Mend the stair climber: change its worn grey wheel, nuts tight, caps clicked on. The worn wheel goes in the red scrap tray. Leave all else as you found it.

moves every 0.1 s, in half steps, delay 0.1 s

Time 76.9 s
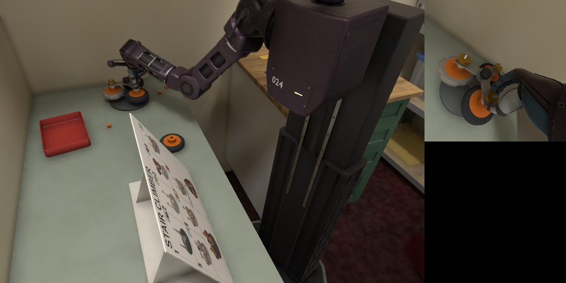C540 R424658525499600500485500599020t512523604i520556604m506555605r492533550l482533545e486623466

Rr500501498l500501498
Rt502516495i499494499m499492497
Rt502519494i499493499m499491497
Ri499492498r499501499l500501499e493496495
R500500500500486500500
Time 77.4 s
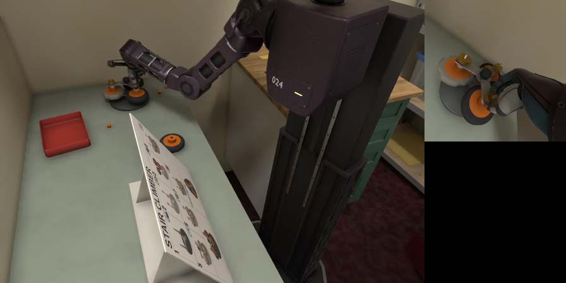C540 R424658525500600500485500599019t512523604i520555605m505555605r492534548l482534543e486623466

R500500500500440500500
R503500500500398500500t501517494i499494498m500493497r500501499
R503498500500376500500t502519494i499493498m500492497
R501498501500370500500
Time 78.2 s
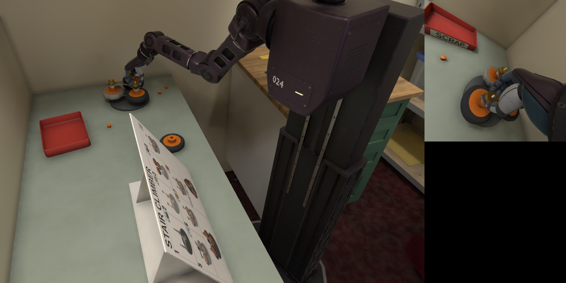C540 R424658525501600500400501505018t513524604i520556605m505554605r492536547l482535542e501619486

R500494497498430504500
R501494499499474501500
hold
R500496497t500517494
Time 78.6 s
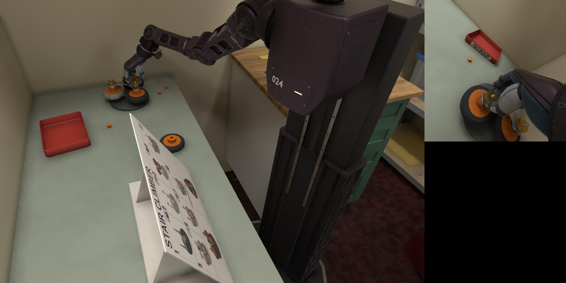C540 R424657525500600500407500464018t513525604i520556605m505554605r492536547l482535542e496607495

Rt499512496i499494498m501495498
hold
hold
hold
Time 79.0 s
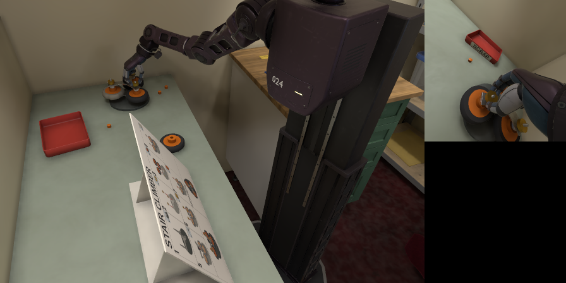C540 R424657525500600499407500464019t512524604i520556605m506555605r492536547l482535542e496607495

hold
R502496496
hold
hold
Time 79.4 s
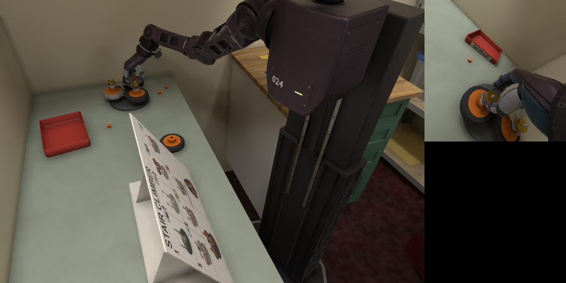C540 R424657525500600499407500464019t511524604i520556605m506555605r492536547l482535542e496607495

hold
R500486497501540499500t502511497i500495499
R500474497501580499500t502510497i500496499m499495498
R502468496501604501500
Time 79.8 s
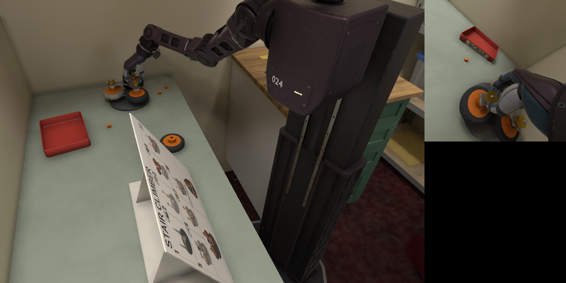C540 R424656525501600500402501480019t511524604i520556605m506555605r492536547l482535542e498609495

R502470496500600503500i499495499
R503472497500566503500i499494499
R511476500500530500500t501511497i499493499m500494498
R532488508499510499500
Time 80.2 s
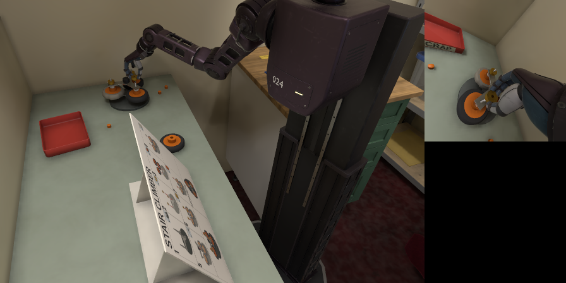C540 R424650525499600500406499535019t512524604i520557605m505555605r492536547l482535542e506618489

R555502515500508500500t501507499i499496499m500497499e544508509
R573528520500512500500e563512507
R578550520500516500500e567520496
R576572520500518500500
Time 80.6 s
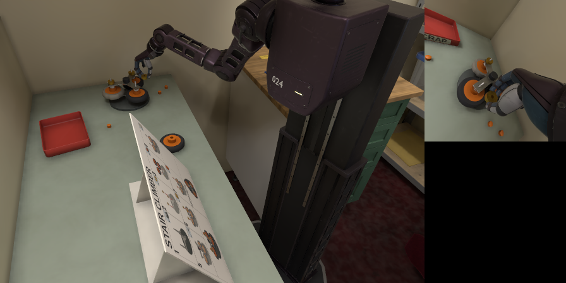C540 R436652529500600500409500542019t512524604i520556605m505555605r492536547l482535542e514620490

R564582517500518500500
R548586513501516499500
R534580507501514499500
R520568504501512499500
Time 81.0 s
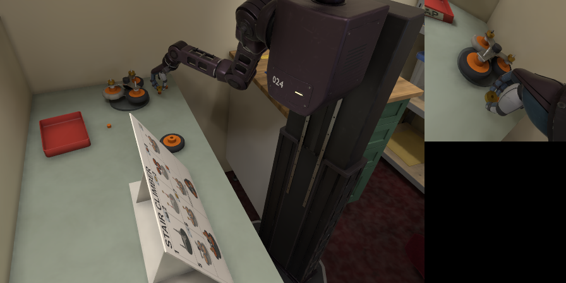C540 R447669532500600500415500552019t512524604i520556605m505555605r492536547l482535542e524625485

R510554499500510500500t501509498i499495499
R503538497t501510497m500496499
R501526499t501509498
R500514497t501507498i500496499m501497499
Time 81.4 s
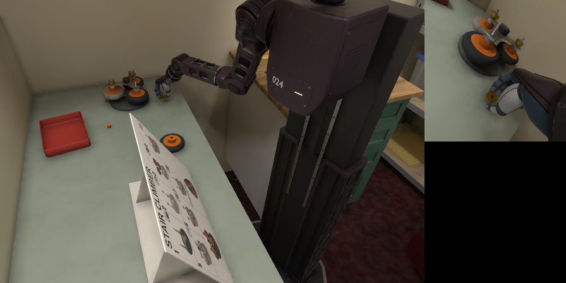C540 R449679533500600499418500557019t512524604i520557605m505555605r492536547l482535542e524627482

R500508497
hold
hold
hold
